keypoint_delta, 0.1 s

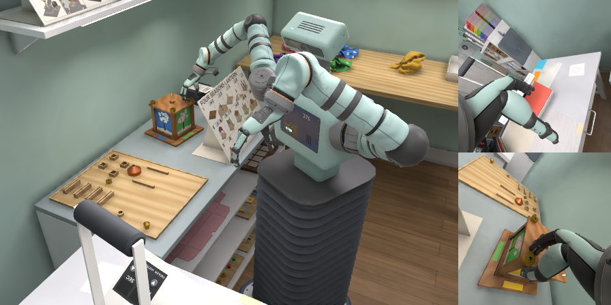R -172 864 1754, 0 100 0, -85 0 -53, 36, tips 11 15 104, 21 64 105, 5 64 106. L 54 524 788, 0 100 0, 83 0 55, 81, tips 13 10 103, 18 -89 104, 3 -90 105. Base. Camera 1036, 0 55 83, 100 0 0

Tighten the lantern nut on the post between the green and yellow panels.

R500500500496500497504500502t501500500i500500500m500500500 L500500500 B500500500
